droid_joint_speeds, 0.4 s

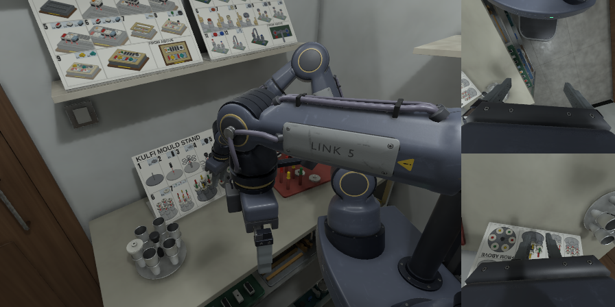R joints 25 16 5 105 -39 44 48, 437 -417 178, 17 -18 -97, 71 70 0, 30. L joints -41 20 0 86 -15 88 43, 377 24 376, 0 0 -100, 0 100 0, 110. Torso joints 587. Base. Camera 424 317 727, -5 -86 -51, -99 11 -9

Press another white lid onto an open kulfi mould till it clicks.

[0.56, -0.35, -0.25, 0.35, 0.28, -0.40, -0.71, 0.72, 0.00, 0.00, 0.00, 0.00, 0.00, 0.00, 0.00, 0.00, 0.000, 0.000, 0.000, 0.000]
